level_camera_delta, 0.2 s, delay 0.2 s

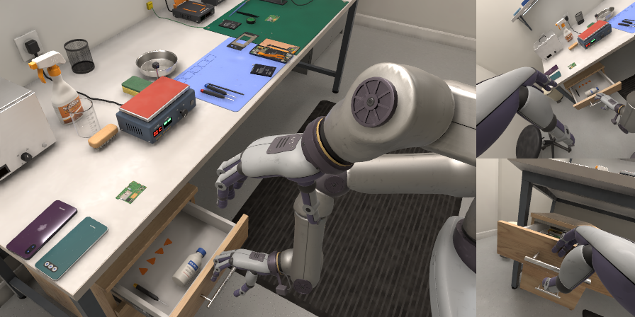R -37 996 515, -53 83 -18, -79 -41 46, 60, tips 17 13 137, 26 89 138, 6 89 137, -15 90 134. L 47 429 351, 0 100 0, 90 0 -44, 106, tips 17 12 136, 28 -115 137, 5 -116 138, -18 -116 134. Camera 1537, 0 70 72, 100 0 0

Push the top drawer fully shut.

R487499508500500500501t500500500i500500500m500503501r500500500
